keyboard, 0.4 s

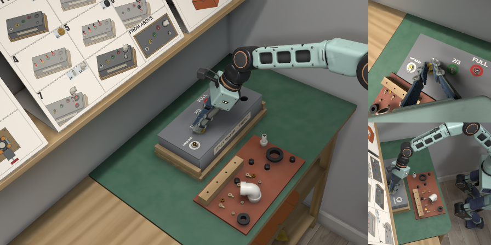R -46 951 916, -53 85 -1, -2 -1 100, 16. Base. Camera 1871, -7 71 70, 100 10 0

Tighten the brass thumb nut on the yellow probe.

> e2 x16
